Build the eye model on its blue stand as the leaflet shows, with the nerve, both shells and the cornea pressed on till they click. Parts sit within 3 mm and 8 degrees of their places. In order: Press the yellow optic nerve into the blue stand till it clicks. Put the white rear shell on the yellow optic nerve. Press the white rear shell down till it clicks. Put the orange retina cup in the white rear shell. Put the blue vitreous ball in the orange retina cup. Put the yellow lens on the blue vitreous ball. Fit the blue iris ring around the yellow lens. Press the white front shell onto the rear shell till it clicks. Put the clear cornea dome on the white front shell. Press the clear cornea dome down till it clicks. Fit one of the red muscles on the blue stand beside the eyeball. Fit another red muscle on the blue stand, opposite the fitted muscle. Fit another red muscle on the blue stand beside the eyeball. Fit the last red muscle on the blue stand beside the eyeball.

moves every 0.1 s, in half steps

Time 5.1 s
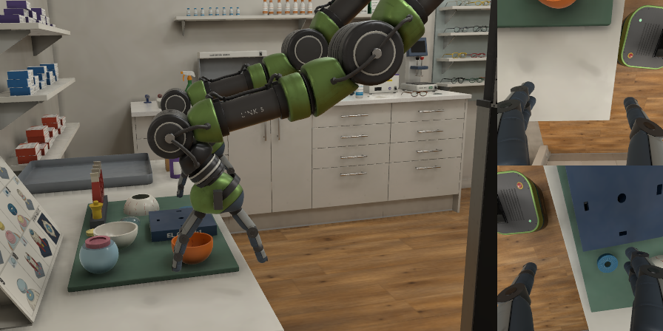C513 R472589568500600500401500488126t500425646i512574647m488574647e535503576 L485589458500600500599500512126t500575645i512426647m488426647e549503466

R504498500 L504498500t500499500i500501500m500501500
R498502499499500506500 L489492500499502506500t500491500i500509500m500509500
R488508497499500517500 L469484497499504517500t500488500i500512500m500512500
R496516498496500529500 L443470495497512527500t500489500i500511500m500511500
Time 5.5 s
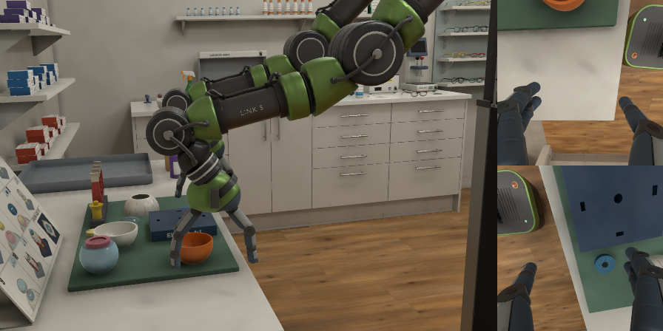C513 R471590568497600500401497488126t500425646i512574647m488574647e537504576 L483588458497600500599503511116t500568646i512434647m488434647e549503466

R519524502494498539500 L424456493496518533500t500489500i500511500m500511500
R549516508494498543500 L422442489497526531500t500489500i500511500m500511500
R574498515494500543500 L430434486497532527500t500489500i500511500m500511500
R585480516496500540500 L441430480495536522500t500489500i500511500m500511500
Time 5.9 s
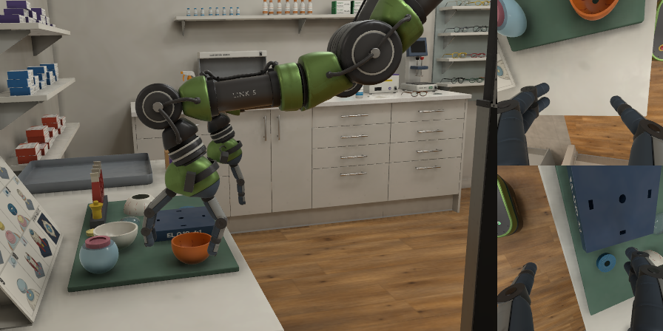C513 R477592569471596496405471488126t500425646i512574647m488574647e559520578 L468579456478597500597522495087t500553646i512448647m488448647e548503466

R581474510496502533500 L449428471494540519500t500489500i500511500m500511500
R564478504498502525500 L459428460493542516500t500489500i500511500m500511500
R538488499 L471432446493544512500t500489500i500511500m500511500
R516494498499500506500 L488440433492544508500t500489500i500512500m500512500
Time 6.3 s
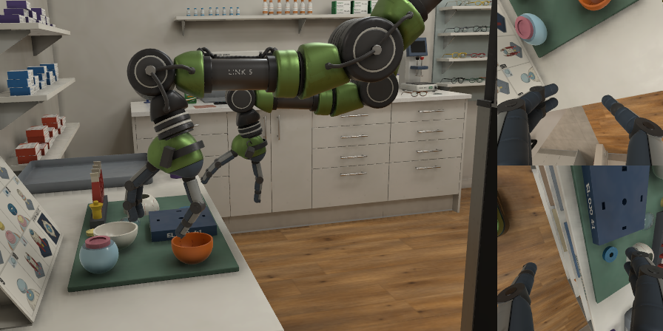C513 R487589570458591495410458490126t500425646i512574647m488574647e580527581 L461567449469595503591530470061t500540646i512461647m488461647e547502465

L507448420492546503500t500497499i500503499m500503499
L523458409491546500500t500482496i500514498m500514498
L535468402491546500500t500498500i500502500m500502500
L540478395490546502500t500483496i500514498m500514498
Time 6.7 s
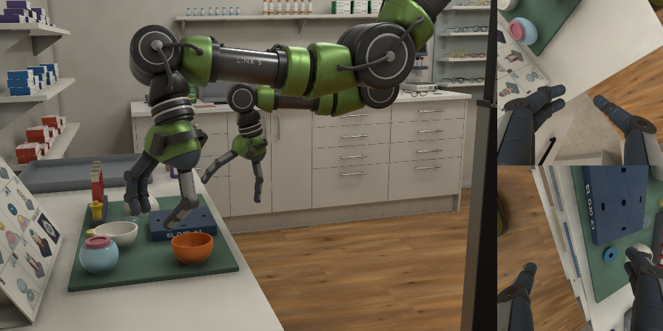C513 R487589570458591495410458489126t500425646i512574647m488574647e581528581 L464560434470595507579529446042t500529644i512470646m488470646e551504460

L546490391489544504500t500504502i500498501m500498501
L550496391487544505500t500504501
R502500501 L559504391486544502500
L566506391484546502500
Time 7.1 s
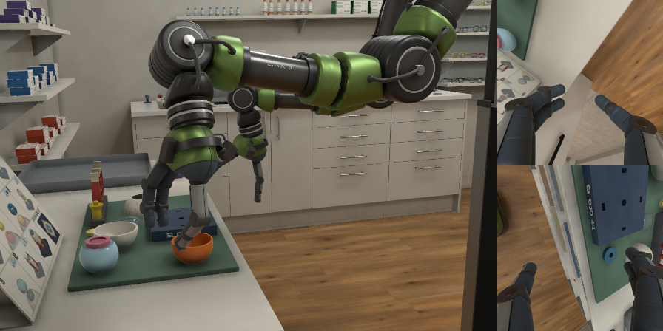C513 R487589570458591495410458489126t500425646i512574647m488574647e581528581 L472560415470595509561526425045t500531645i512469647m488469647e558509454

L573510394483544499500i500499500m500499500
L580512398483544499500
L585512402482544496500
L588512405482544496500
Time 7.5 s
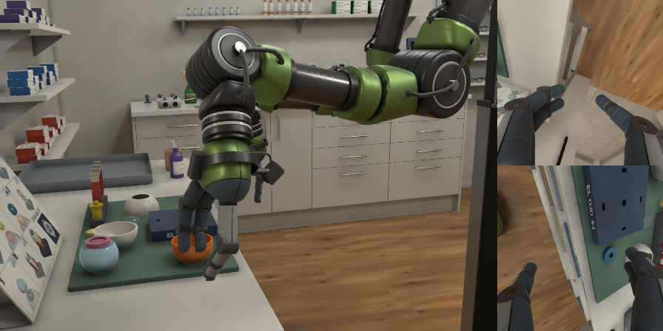C513 R487589570458591495410458489126t500425646i512574647m488574647e581528581 L484562399473596508542519411046t500532645i512469647m488469647e568515450

L590512411481542494500
L590510415479542493500
L588508419477540492500
L587506422475540491500
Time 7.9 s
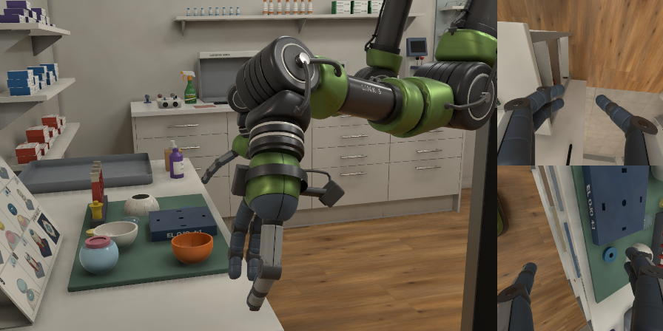C513 R487589570458591495410458489126t500425646i512574647m488574647e581528581 L501564382478598502516505401046t500532645i512469647m488469647e579519449

L583502425475540491500
L579498426474538490500
L574492428474536490500
L568490431474534490500
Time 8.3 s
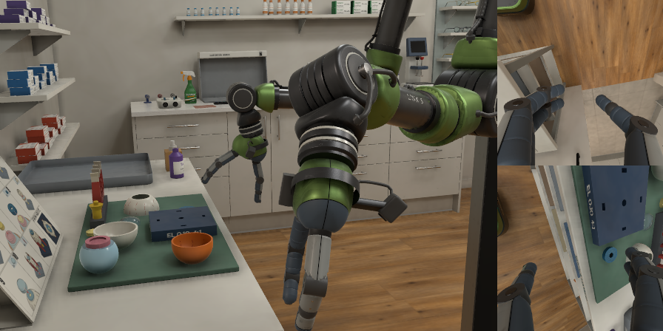C513 R487589570458591495410458489126t500425646i512574647m488574647e581528581 L514564369483598492493490401046t500532645i512469647m488469647e587522449

L555486435477528492500
L543486447483520495500
L525488467
hold
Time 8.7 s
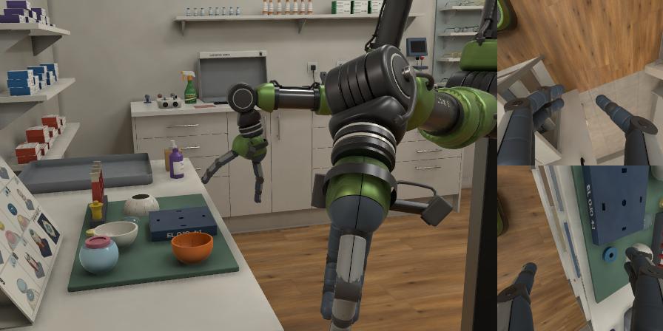C513 R487589570458591495410458489126t500425646i512574647m488574647e581528581 L520562360485598485482482403046t500532645i512469647m488469647e591523449

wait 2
L501498503
hold
R504498502
L503496503
R503498503
R503498503
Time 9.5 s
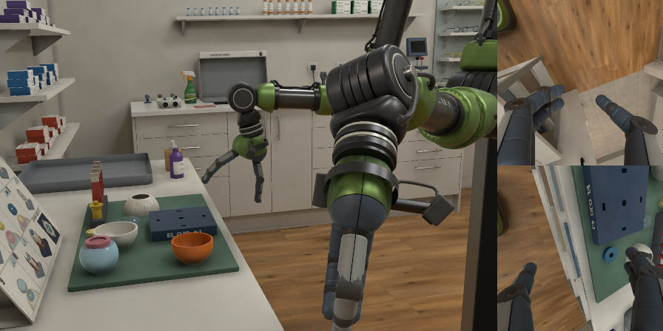C513 R487589570458591495410458489126t500425646i512574647m488574647e581528581 L521562360485598484482482403046t500532645i512469647m488469647e591523449

hold
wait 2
B500500498
B502499492
B504497483
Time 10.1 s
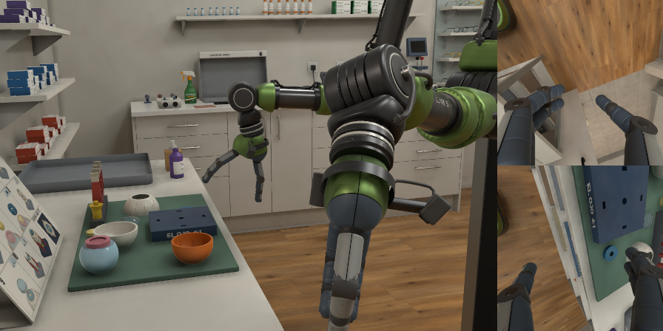C513 R488589571458591495410458490126t500425646i512574647m488574647e581528582 L519562361485598485481482404046t500532645i512469647m488469647e590523449

B506495472
B507493461
B509492452
B511491444
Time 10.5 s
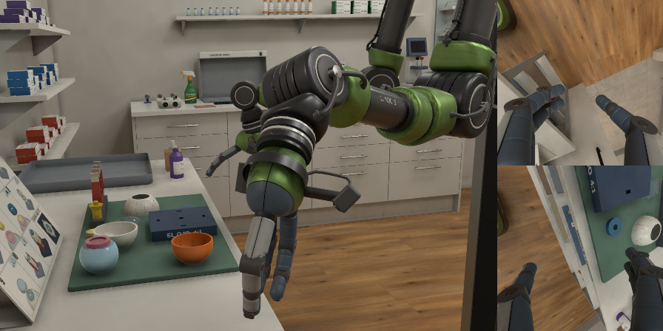C513 R489589585458591499409458498126t500425646i512574647m488574647e583528589 L501562374483598486473482406046t500532645i512469647m488469647e578523456

B512489436
B513488430
B514487426
L503496503 B515487422
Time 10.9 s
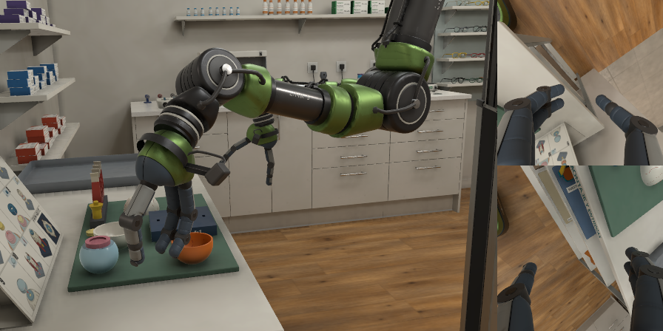C513 R496589615459591507411458516126t500425646i512574647m488574647e590528601 L468562405481598490455482413046t500532645i512469647m488469647e558523472

B515486419
B516486418
B516486420
B515486422
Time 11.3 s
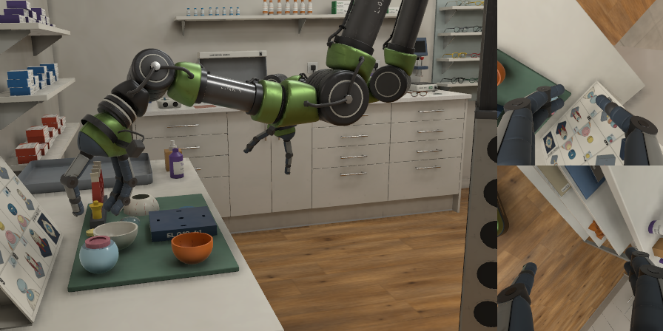C513 R513589650462591517417458537126t500425646i512574647m488574647e601528613 L435562453479598494435482426046t500532645i512469647m488469647e539523496

B514487426
B513488430
B512489437
B510490444
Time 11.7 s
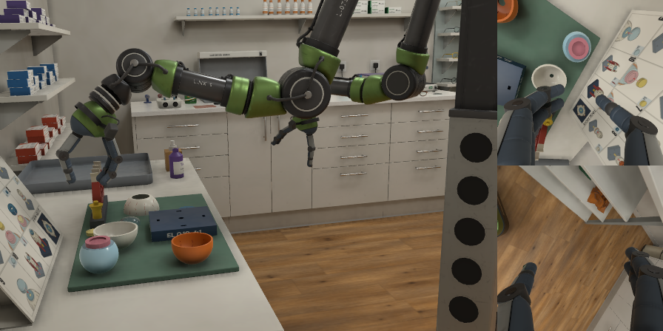C513 R536589677466591525427458554126t500425646i512574647m488574647e613528622 L417562501478598499421482442046t500532645i512469647m488469647e527523520

B509492453
B507494462
B506496472
B504498482
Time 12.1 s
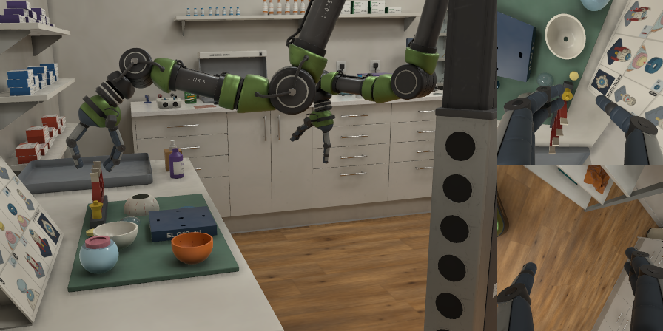C513 R552589691470591529435458563126t500425646i512574647m488574647e620528625 L411562532478598501414482453046t500532645i512469647m488469647e523523534

hold
hold
hold
hold
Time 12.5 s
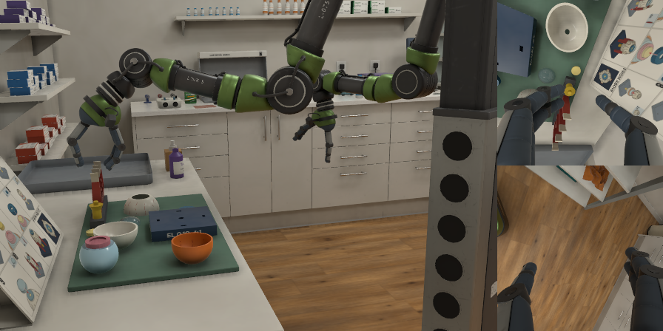C513 R554589692470591530436458564126t500425646i512574647m488574647e621528625 L410562537478598502413482454046t500532645i512469647m488469647e523523536

hold
hold
hold
R503510499e499510502 L503508499e497510501
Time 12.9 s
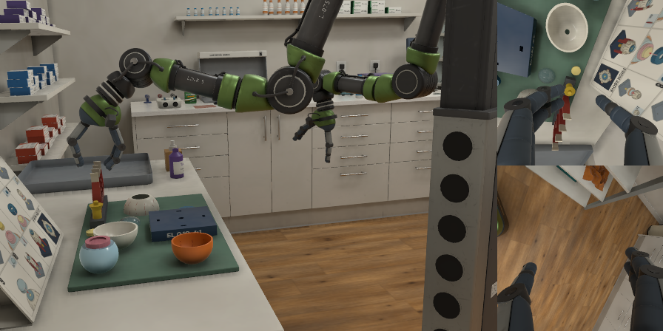C513 R554589692470591530436458564126t500425646i512574647m488574647e621528626 L410562537478598502413482454046t500532645i512469647m488469647e523523536

R503524499e499524502 L503522499e498524499
R503536497e499538502 L503536497e498538499
R503536499e499540502 L503536499e497540501
R502526501e499528502 L503524499e497528501
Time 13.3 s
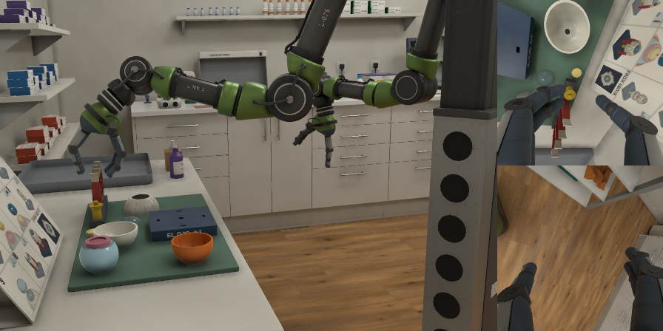C513 R554594692470591530436458564126t500425646i512574647m488574647e621533626 L410567536478598502413482454046t500532645i512469647m488469647e523528536

R502512501 L502510501
hold
hold
hold
L494518519499502493500
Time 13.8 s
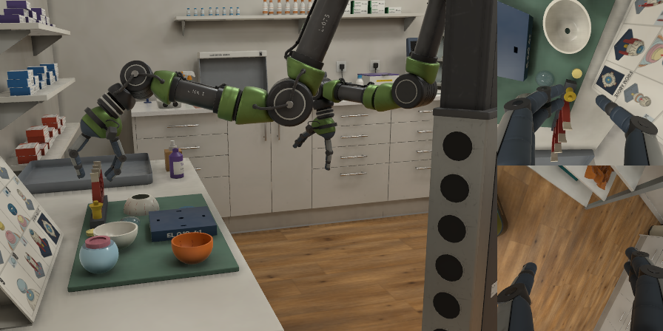C513 R554595692470591530436458564126t500425646i512574647m488574647e621534626 L410568537478598502413482454046t500532645i512469647m488469647e523530536

L481536542498506486500
L471554561495510476500
L468560567496512470500
L473562560497510472500
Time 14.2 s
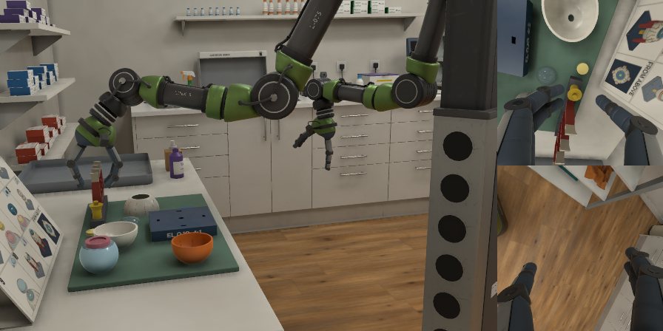C513 R554595692470591530436458564126t500425646i512574647m488574647e620534626 L406576545490600501409491459046t500532645i512469647m488469647e513526539

L481556548498508479500
L492538529499504488500
hold
hold
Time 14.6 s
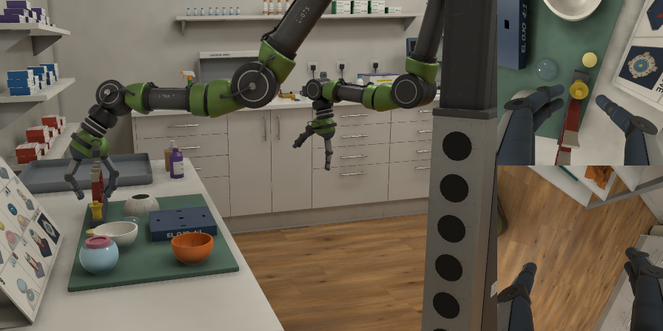C513 R554595692470591530436458564126t500425646i512574647m488574647e621534625 L403584551500600500408500462046t500532645i512469647m488469647e505520542

hold
hold
hold
L500514500
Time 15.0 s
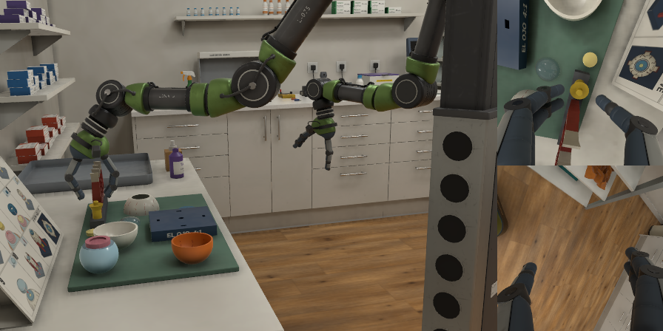C513 R554595692470591530436458564126t500425646i512574647m488574647e621534626 L403584551500600500408500462046t500532645i512469647m488469647e505520543

L500528500
L500542500
L500544500
L502540501
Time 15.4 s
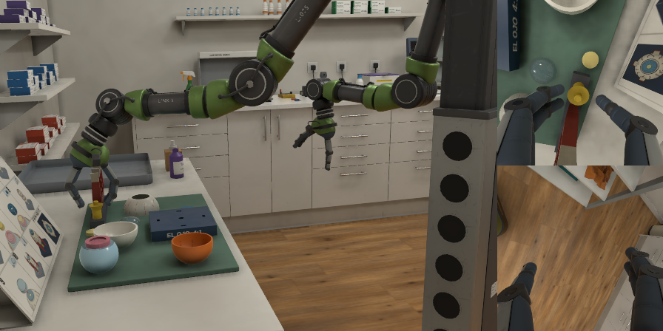C513 R554595692470591530436458564126t500425646i512574647m488574647e621534626 L403590551500600500408500462046t500532645i512469647m488469647e503519543

L502530501
L502520501
L503512499
hold
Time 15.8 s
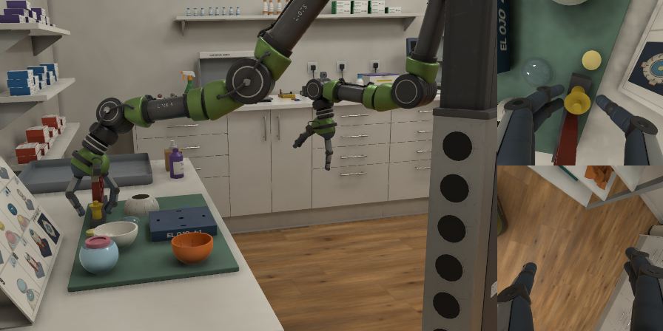C513 R554595692470591530436458564126t500425646i512574647m488574647e621534625 L403595552500600500408500462046t500532645i512469647m488469647e502518543

hold
hold
Lt500496500i500505500m500505500
Lt500495500
Li500505500m500505500
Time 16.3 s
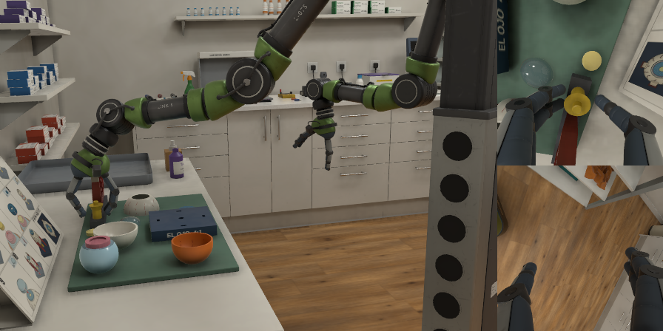C513 R554595692470591530436458564126t500425646i512574647m488574647e621534625 L403596551500600500408500462040t500529645i512472647m488472647e502518543

Lt500495500i500505500m500505500
Lt500495500i500505500m500505500
Lt500495500i500505500m500505500
Lt500495500i500505500m500505500
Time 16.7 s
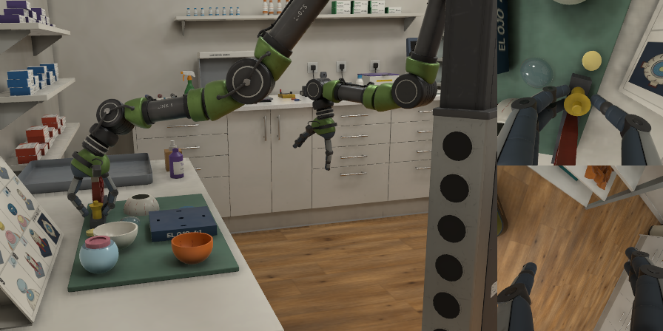C513 R554595692470591530436458564126t500425646i512574647m488574647e621534626 L403596551500600500408500462029t500524645i512477647m488477647e502518543

Lt500495500i500505500m500505500
Lt500495500i500505500m500505500
Lt500495500i500505500m500505500
Lt500495500i500505500m500505500
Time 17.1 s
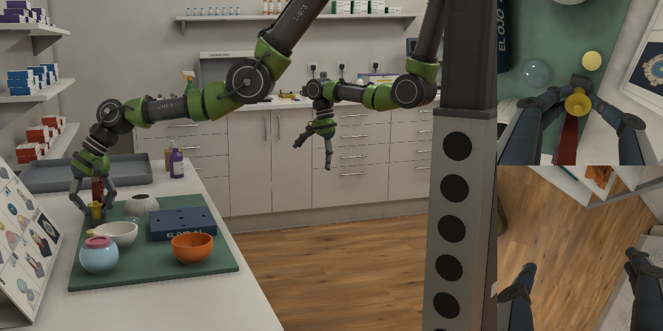C513 R554595692470591530436458564126t500425646i512574647m488574647e621534626 L403596551500600500408500462018t500518645i512483647m488483647e502518543

Lt500495500i500501500m500505500
L502498501t500501500m500506500
Lt500497498i500505498m500503498
Lt500493497i500508497m500505497
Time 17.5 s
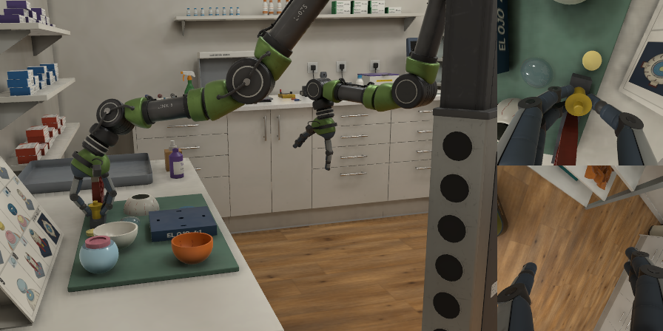C513 R554595692470591530436458564126t500425646i512574647m488574647e621534626 L403596551500600500408500462015t500517646i512483647m488486648e502518543

Lt500492497
hold
hold
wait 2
L503496499
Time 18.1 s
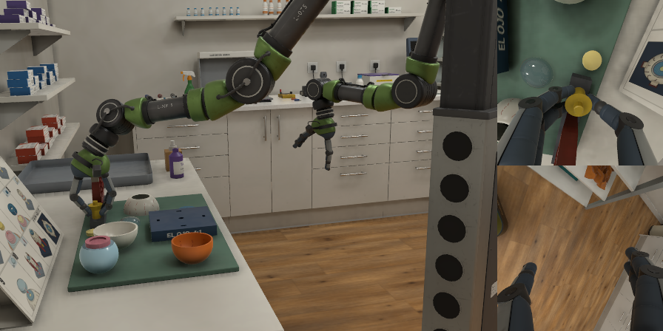C513 R554595692470591530436458564126t500425646i512574647m488574647e621534626 L403596552500600500408500462013t500515645i512484646m488486646e502518543

hold
hold
hold
L504470500
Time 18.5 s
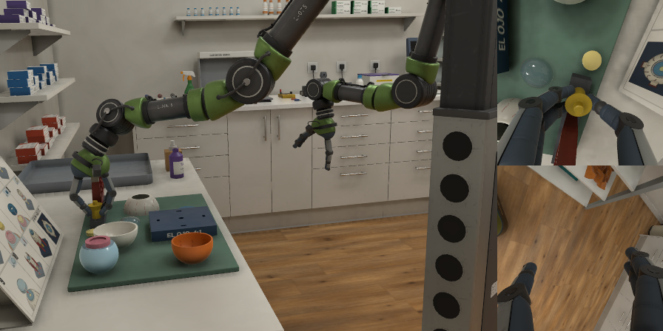C513 R554595692470591530436458564126t500425646i512574647m488574647e621534626 L403596551500600500408500462013t500515645i512484646m488486646e502518543

L512446499
L540432494
L573436489
L605452485
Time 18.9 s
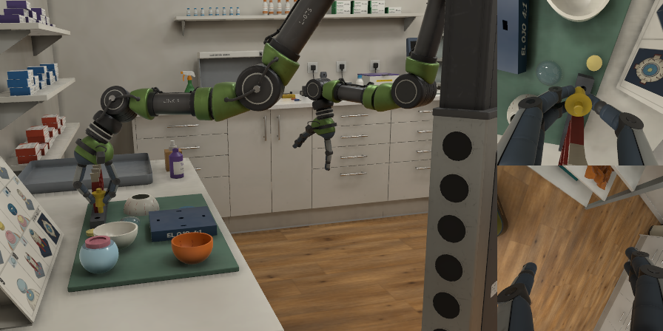C513 R554595692470591530436458564126t500425646i512574647m488574647e621534625 L407587551500600500408500462013t500515645i512484647m488486646e509523542

L618464485t500492497i500508497m500506498
L625476483t500491497i500509497m500507498
L625484483t500490496
L626490482
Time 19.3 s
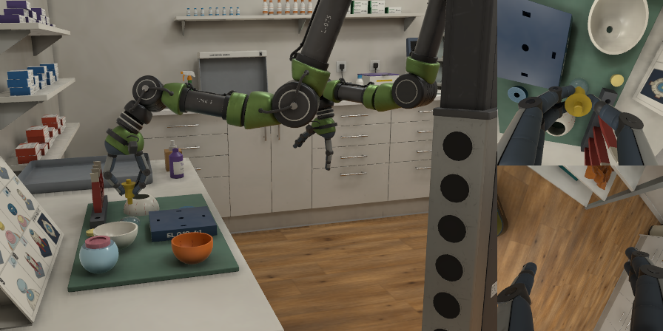C513 R554595692470591530436458564126t500425646i512574647m488574647e621534626 L425582548499600500408499462012t500515645i512484646m488486646e529532538

L624496481
L622504482
L613512482
L592524486
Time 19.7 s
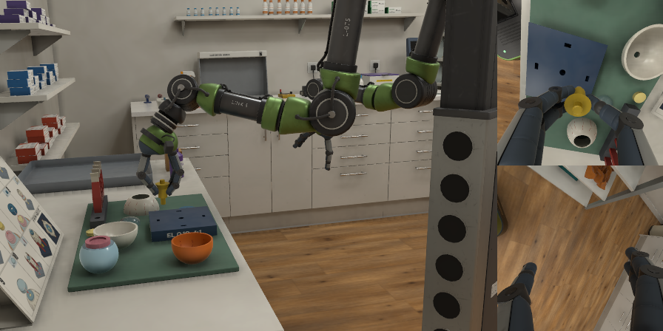C513 R554595692470591530436458564126t500425646i512574647m488574647e621534626 L448582545499600500408499462012t500515644i512484647m488486646e549536535

L564534489t500494498i500507498m500505498
L536528494
L514516498
hold
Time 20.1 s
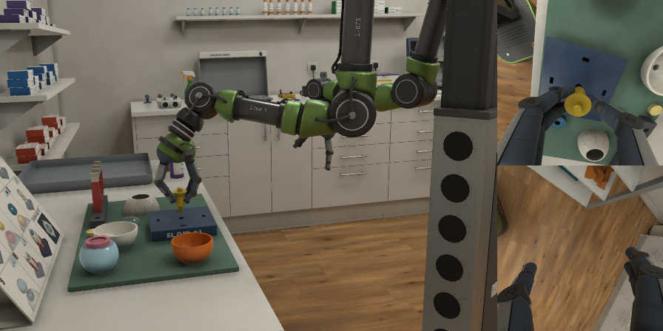C513 R554595692470591530436458564126t500425646i512574647m488574647e620534626 L456587544500600500408500462013t500515645i512484647m488486646e557537533

hold
hold
L503498499
hold
hold
L501500498
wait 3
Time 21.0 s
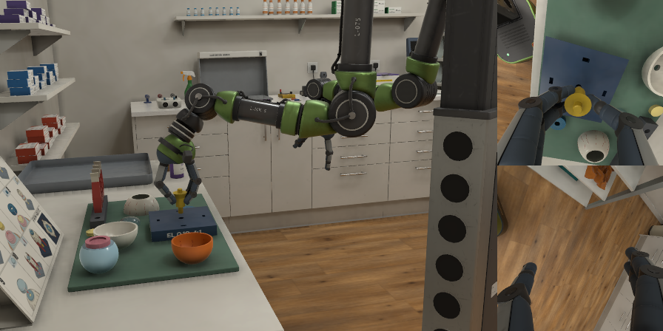C513 R554595692470591530436458564126t500425646i512574647m488574647e620534626 L456587544500600500408500462013t500515645i512484647m488486646e557537533

hold
L504500502
L503500503
L503504503
L502508501
L502510501
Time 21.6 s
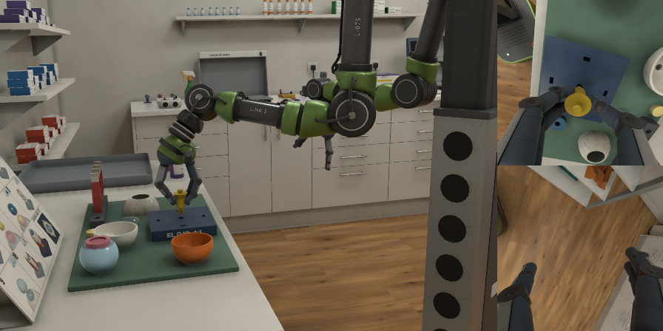C513 R554595692470591530436458564126t500425646i512574647m488574647e620534626 L456588544500600500408500462013t500515645i512484647m488486646e557537533

L503512499
L503512499
L503512499
L501512498
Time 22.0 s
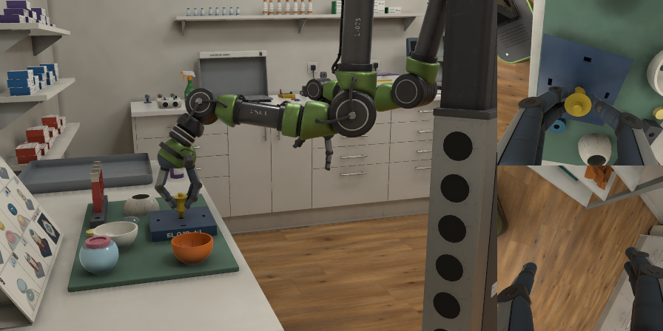C513 R554595692470591530436458564126t500425646i512574647m488574647e620534626 L456590544500600500408500462013t500515645i512484647m488486646e557537533

L501514498
L501514498
L503512499
L503510499
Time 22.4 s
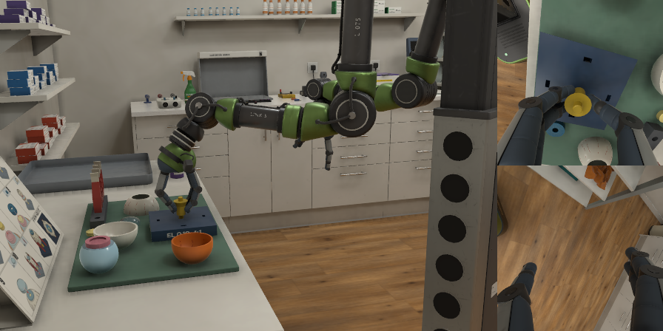C513 R554595692470591530436458564126t500425646i512574647m488574647e620534626 L456592544500600500408500462013t500515645i512484647m488486646e557537533

L503508499
L503508499
L503508499
L503508499
